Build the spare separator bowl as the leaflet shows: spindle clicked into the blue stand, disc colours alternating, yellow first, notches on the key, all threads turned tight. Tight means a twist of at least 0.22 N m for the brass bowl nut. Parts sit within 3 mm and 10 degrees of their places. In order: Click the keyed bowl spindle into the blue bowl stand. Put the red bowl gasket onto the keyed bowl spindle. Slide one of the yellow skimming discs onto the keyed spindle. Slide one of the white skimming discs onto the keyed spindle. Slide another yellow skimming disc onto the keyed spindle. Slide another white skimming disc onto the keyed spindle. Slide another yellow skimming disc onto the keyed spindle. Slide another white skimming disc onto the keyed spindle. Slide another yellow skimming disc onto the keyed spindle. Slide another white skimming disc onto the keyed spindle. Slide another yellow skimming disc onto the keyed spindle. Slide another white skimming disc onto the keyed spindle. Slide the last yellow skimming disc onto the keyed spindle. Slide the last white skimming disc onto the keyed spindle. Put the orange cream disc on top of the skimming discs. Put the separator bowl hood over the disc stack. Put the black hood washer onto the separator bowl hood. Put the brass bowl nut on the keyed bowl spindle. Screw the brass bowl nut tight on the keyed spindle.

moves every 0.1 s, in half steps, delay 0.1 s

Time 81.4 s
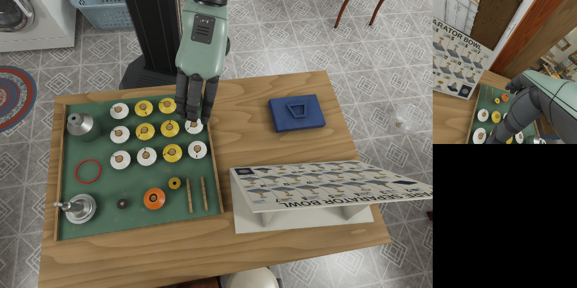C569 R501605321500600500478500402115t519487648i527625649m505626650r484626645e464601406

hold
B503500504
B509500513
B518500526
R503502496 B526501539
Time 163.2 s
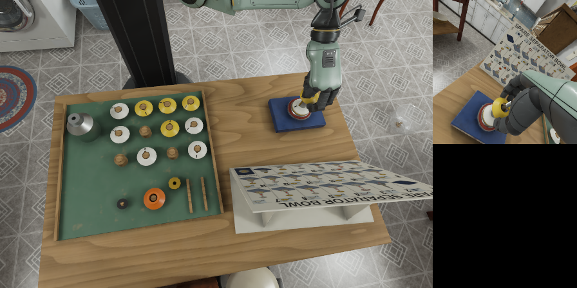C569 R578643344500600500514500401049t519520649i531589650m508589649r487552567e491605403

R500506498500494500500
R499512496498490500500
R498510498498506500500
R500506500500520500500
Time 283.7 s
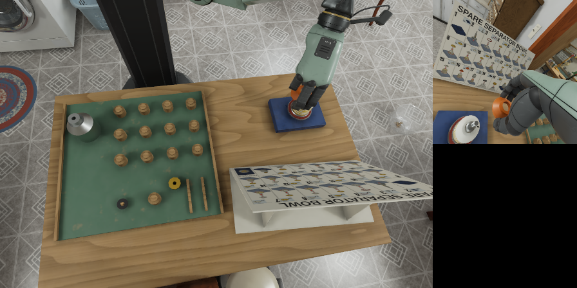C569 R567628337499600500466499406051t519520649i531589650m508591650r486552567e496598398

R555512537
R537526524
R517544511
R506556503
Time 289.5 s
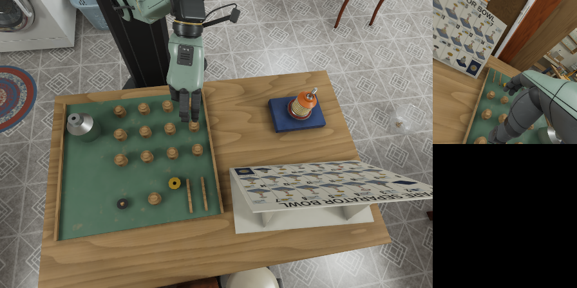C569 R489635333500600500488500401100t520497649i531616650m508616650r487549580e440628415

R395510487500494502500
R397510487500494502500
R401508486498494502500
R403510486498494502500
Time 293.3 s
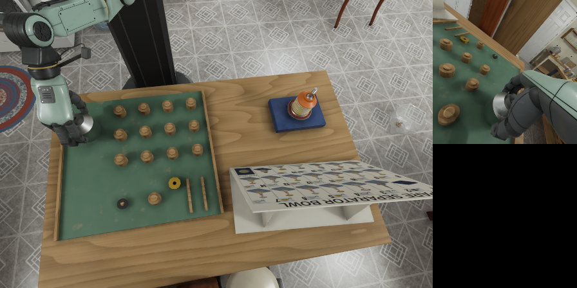C569 R408661324500600500507500400073t520510649i531601650m508602650r487549580e429630431

Rt500499500i500499500m500499500
Rt500505500i500496500m500498500r500500498
R500500500t500512499i499495500m500495499r500500496
Rt500514499i499494500m500494499
Rt501515499i499492500m500492499r500500496
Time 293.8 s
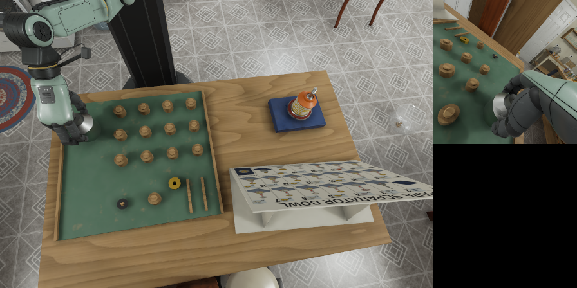C569 R408661324500600500507500400067t520512649i531598650m508599650r487549578e429630430

Rr500500497
Ri500491499r500500497
Rr500500497
R500498500
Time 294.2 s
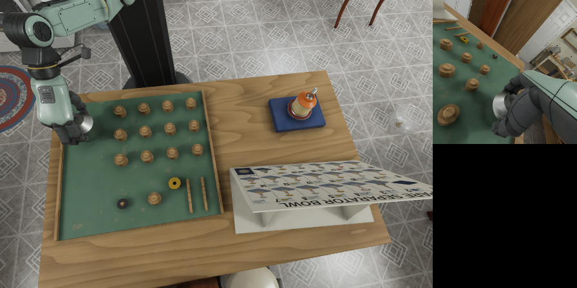C569 R408661324500600500507500400066t520513649i531597650m508598650r487549573e429630430

R500494500i499493500r500501497
R500478500
R500456500
R504442501i499492499r500501498
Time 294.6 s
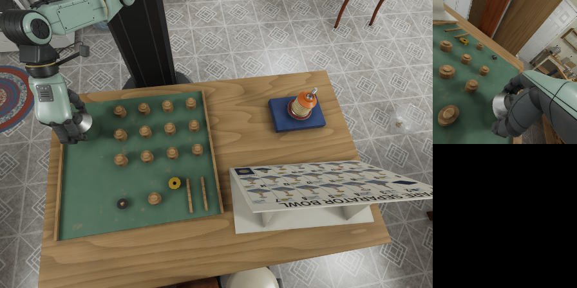C569 R408658324500600500507500400066t520513649i531597650m508598650r487550570e429630430

R512438502
R528448502
R550464506r499501499
R571476509
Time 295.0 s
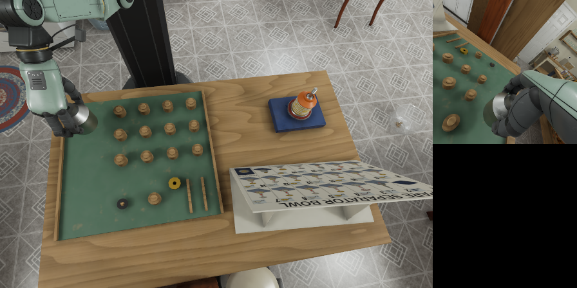C569 R412646324500600500506500400066t520513649i531597650m508598650r487551568e428630427

R589480512
R599480512
R601480512
R599480514
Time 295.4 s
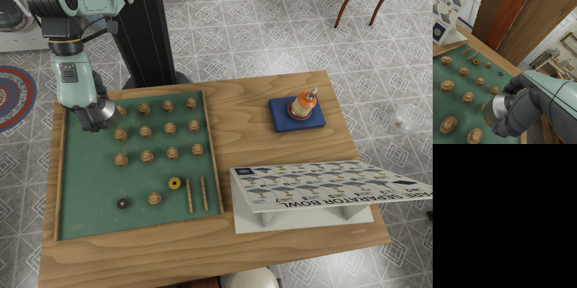C569 R432642327499600500506500400066t520513649i531597650m508598650r486551567e428630429

R597480514
R599480512
R601480512
R603480513
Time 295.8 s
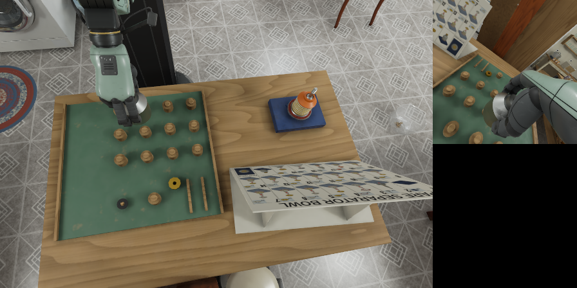C569 R452638329499600500506500400066t520513649i531597650m508598650r486551567e428630428

R605480513
R603478513500500498500
R603478513
R603480513
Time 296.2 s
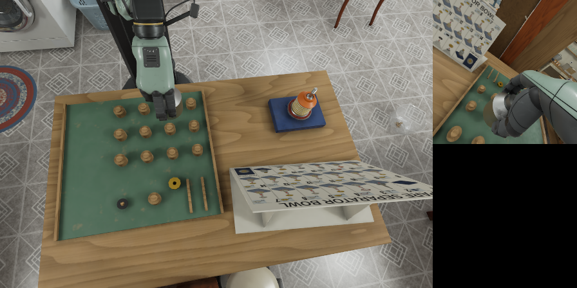C569 R477633332499600499506500400066t520513649i531597650m508598650r486551567e433629420

R603480515
R603478515
R603478513
R603480513
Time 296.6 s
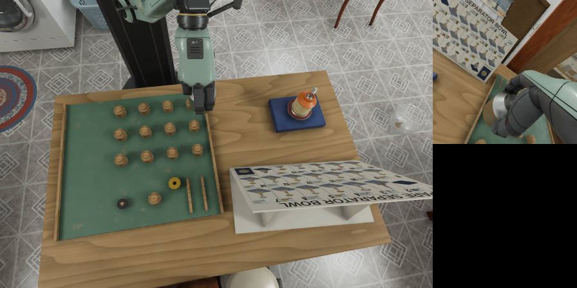C569 R500629335499600500506500400066t520513649i531597650m508598650r486551567e444627411

R603480513
R603478515
R603478515500500498500
R603478513
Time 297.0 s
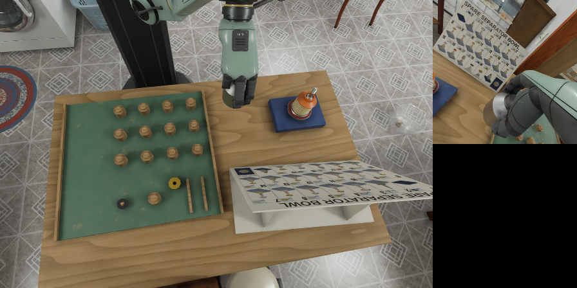C569 R523625338499600500506500400066t520513649i531597650m508598650r486551567e460622406

R603478513
R603478515
R603480515500500498500
R603480515
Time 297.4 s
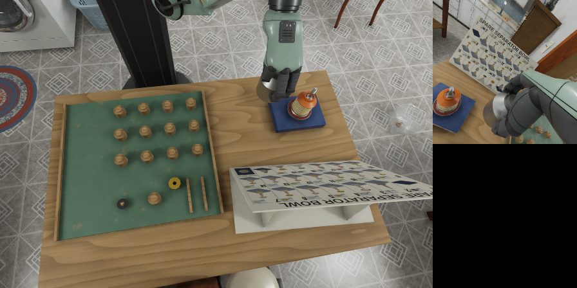C569 R546621341499600500506500400066t520513649i531597650m508598650r486551567e476614402

R603482513
R597488512
R587496512
R569506509
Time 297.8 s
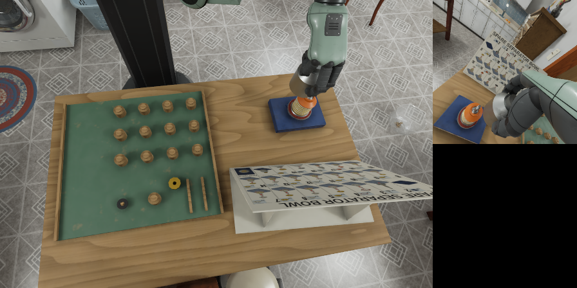C569 R566618343499600500505500400066t520513649i531597650m508598650r486551567e491603401

R546522505
R526538502
R510552500
R500558500
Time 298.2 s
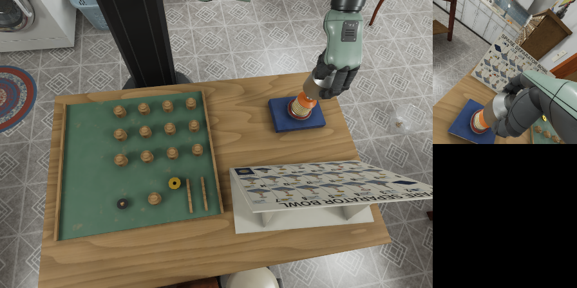C569 R578625344499600500505500400066t520513649i531597650m508598650r486551567e497598402

R498554500
R498540500
R498518500
hold
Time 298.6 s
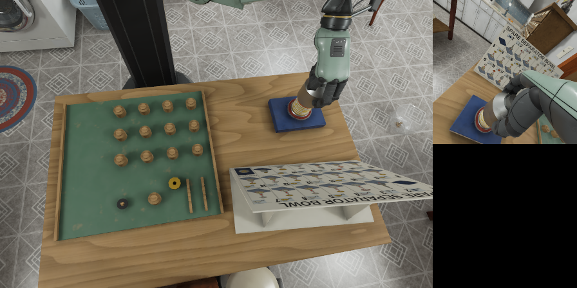C569 R578635344500600500506500400066t520513649i531597650m508598650r486551567e495601403

hold
hold
hold
R498506500
R498516500
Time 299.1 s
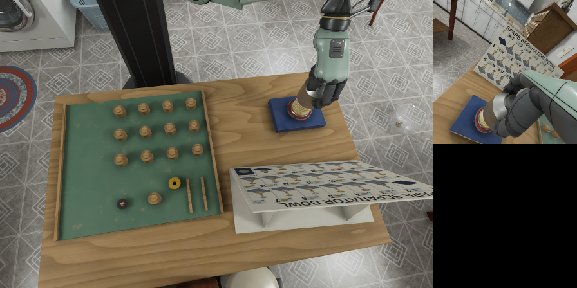C569 R578635344500600500506500400066t520513649i531597650m508598650r486551567e494602403

R498520500
R498518500
R498514500
R498510500
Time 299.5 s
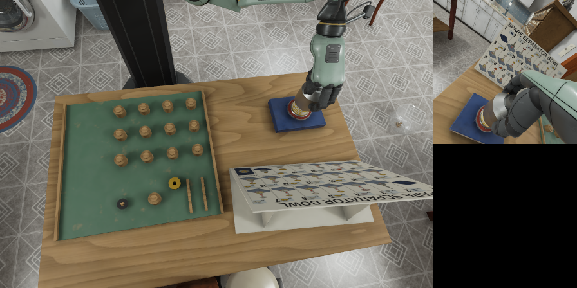C569 R578640344500600500506500400066t520513649i531597650m508598650r486551567e493603403

R500506500
R500504500
R500502500
R500504500
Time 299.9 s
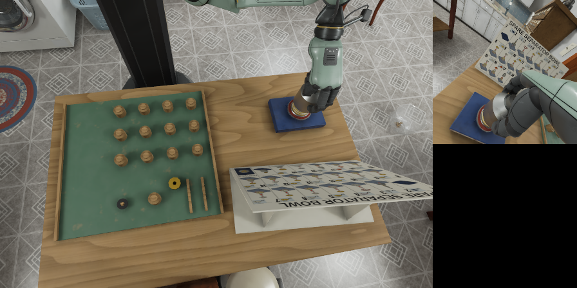C569 R578642344500600500506500400066t520513649i531597650m508598650r486551567e493603403

hold
hold
Rt500515498
hold
R500500500
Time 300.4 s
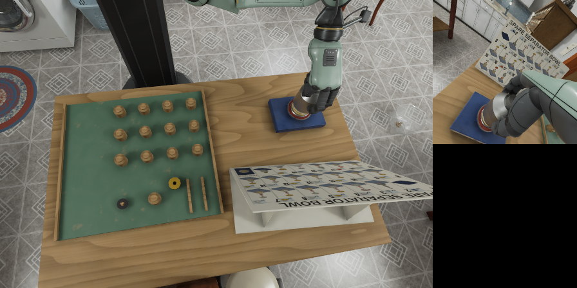C569 R578642344500600500506500400066t520513649i531597650m508598650r486551567e493603403

R500516500
R498534500
R498538502
R500530500
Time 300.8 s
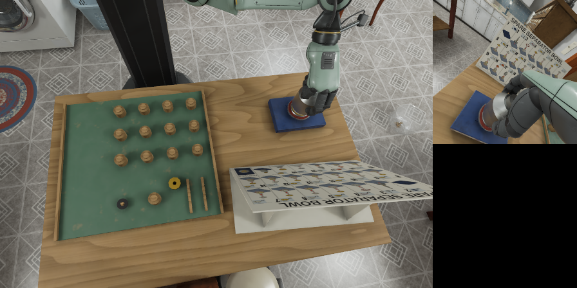C569 R578646344500600500506500400066t520513648i531597650m508598650r486551567e492604403

R500516500
hold
hold
hold
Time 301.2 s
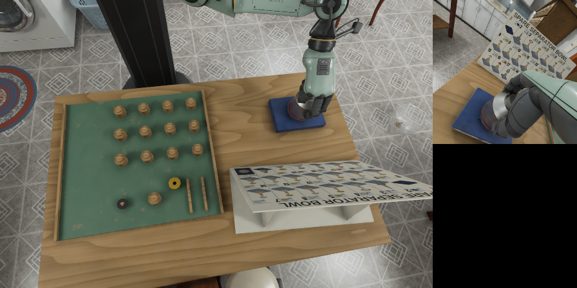C569 R578651344500600500506500400066t519513648i531597650m508598650r486551567e492604404

hold
R498500502500502500500t500508500i500496500m500496499
Rt501500500i500499500m500499500
Rt500499500i500501500m500501500
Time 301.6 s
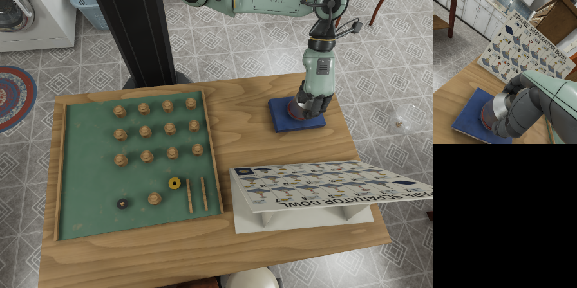C569 R578651344500600500505500400066t519513648i531597650m508598650r486551567e492604404

R500498500
R500498500500498500500t499500500i500501500m500502500
Rt500499500i500502500
Rt500496500i500505500m500505500r500500501
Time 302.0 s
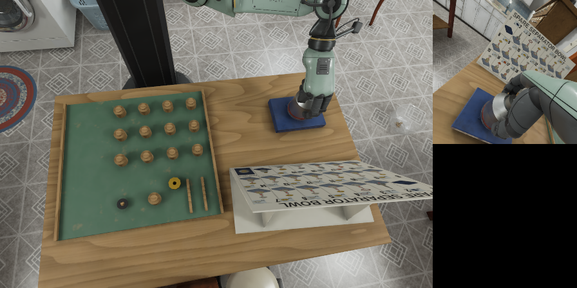C569 R578651344500600500505500400069t520510648i531598650m508599650r486551567e492604404

R498494500t500493500i500508500m500507500r500498506
R500466500t500495500r500499506
R500436500t500498500r500499506
R500428500r501499506
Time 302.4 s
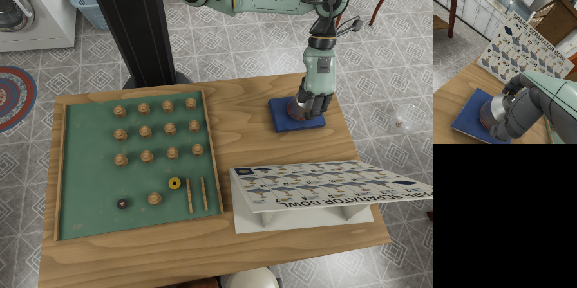C569 R578648344500600500506500400082t519505649i531606650m508606650r486550572e492604404

R500442500t500501500r501499505
R500468500r500499504
hold
hold
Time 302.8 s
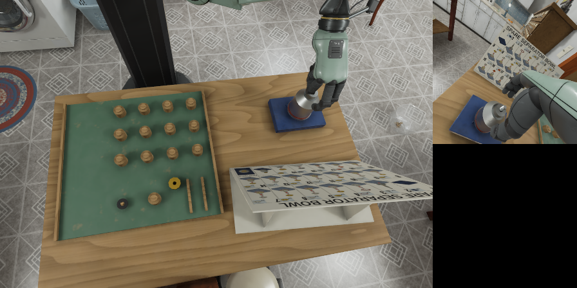C569 R578635344501600500506500400082t519505648i531606650m509607650r487549578e494602403

R500500500r500500501
hold
R498488500t500504500i500497500m500497500
R498466498t500508500i500493500m500493500
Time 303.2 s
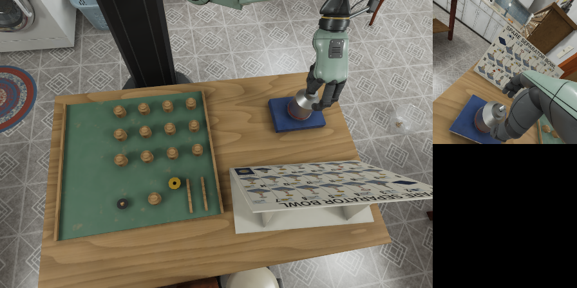C569 R578635344500600500506500400082t519505648i531606650m509607650r486549580e494602403

R491458492t500511500i500490500m500490500
R476470486t500512500i500489500m500489500
R455488477t500511500i500489500m500489500
R437498464t500509500i500495500m500495500
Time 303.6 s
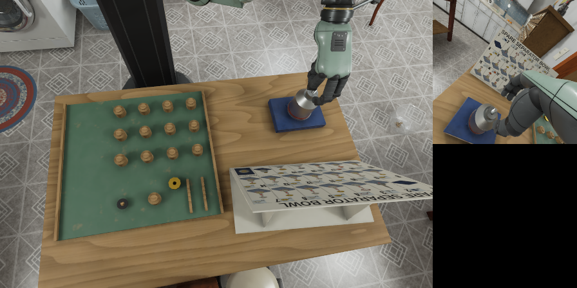C569 R574628342500600500506500400058t520518649i531595650m508595650r486549580e494602402

R422506455t500502500i500495500m500495500
R413514450t500502500i500496500m500496500
R411522449t500499500i500499500m500499500
R411524449500502502500t500505499i499497499m500497499r500500498
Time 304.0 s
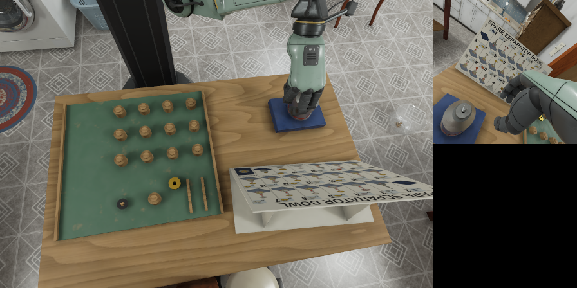C569 R557630332501600500506500400046t520523649i531588650m508588650r486549580e483609399

R409524449t500501500i500499500m500499500r501500500
R409526447t500501500i500498500m500498500
R409526447t500504500i500497500m500497500r500500499
R411524449t500500501i500499500m500499500r499500500
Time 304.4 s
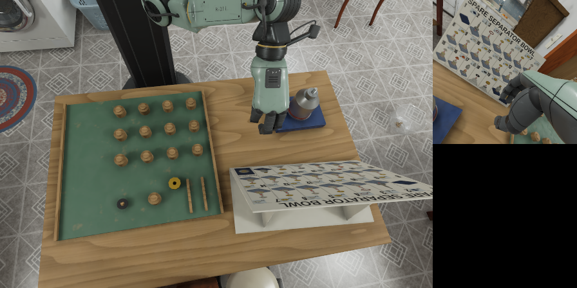C569 R537636321500600500505500400043t520525648i531587650m508587650r487549580e470616397

R411524449i500501500m500501500
R411526449t500498500r500500501
R409526449
R409526449
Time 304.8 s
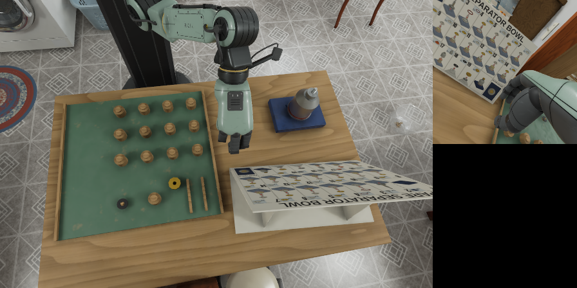C569 R517642310500600500505500400043t520525649i531587650m508587650r486549579e459620396

R411524449
R411524449500502500500
R411524447
R409526449
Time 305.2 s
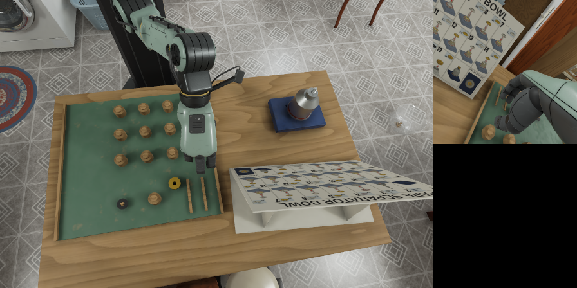C569 R497647298500600501504501400043t520525648i531587650m508587650r487549580e449622395

R409526449
R409524449
R411524449
R411524449
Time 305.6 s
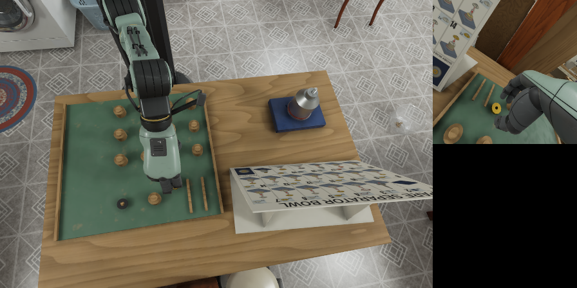C569 R477653287500600501504501400043t520525648i531587650m508587650r487549580e442623393

R411524449
R411524449
R413524450
R419522452
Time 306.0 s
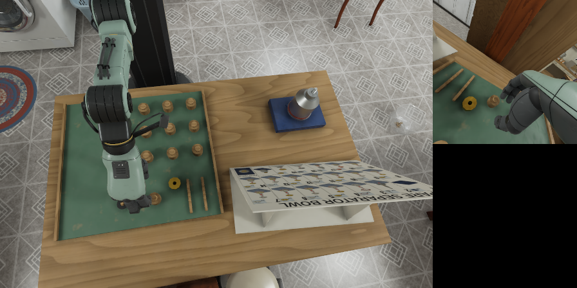C569 R457658276500600501504501400043t520525648i531587650m508587650r487549580e436622388

R431518463
R450512472
R470508483
R487502492
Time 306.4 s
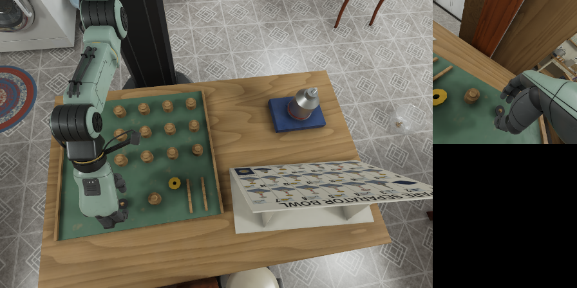C569 R443662268500600501504501400043t520525648i531587650m508587650r487549580e431620383

hold
hold
hold
hold
R502516500
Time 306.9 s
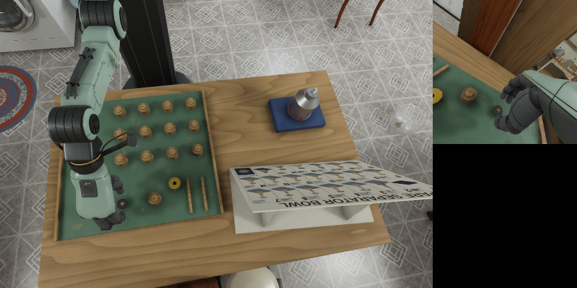C569 R442662268500600500504500400043t520525648i531587650m508587650r487549580e431619382

R502532500
R502534500
R500526500
R500514502
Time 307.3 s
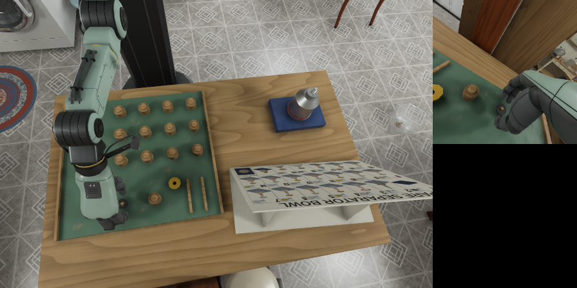C569 R443667268500600501504501400043t520525648i531587650m508587650r487549580e431620383

hold
hold
hold
Rt500502500i500499500m500498500
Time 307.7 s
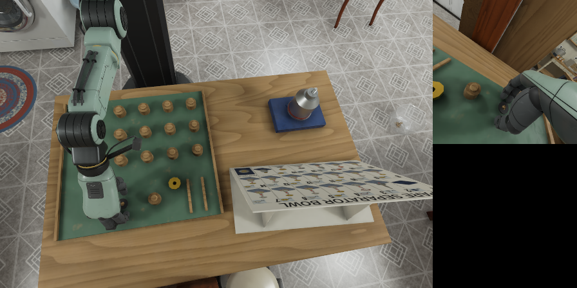C569 R443669268500600500504500400043t520525648i531587650m508587650r487549580e431620383

Rt500505500i500495500m500495500
R498500498t500509500i500492500m500492500
Rt500510500i500489500m500490500
Rt500501500i500499500m500499500
Rt500504499i499498499m500497499r500500499
